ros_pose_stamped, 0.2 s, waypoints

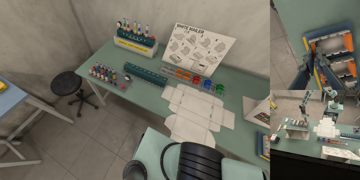R 324 -486 66, 0 0 -100, 100 -5 0, 7. Base. Camera -21 168 701, 45 25 -86, 48 -88 0
pose: {position: {x: 0.3237, y: -0.4857, z: 0.0662}, orientation: {x: -0.724, y: -0.690, z: 0.001, w: 0.003}}
gripper: {position: 0.0069}
base: {forward: 0.0000, left: 0.0000, turn_left: 0.000}

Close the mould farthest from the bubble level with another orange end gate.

pose: {position: {x: 0.3237, y: -0.4846, z: 0.0557}, orientation: {x: -0.724, y: -0.690, z: 0.000, w: 0.004}}
gripper: {position: 0.0001}
base: {forward: 0.0000, left: -0.0001, turn_left: 0.000}
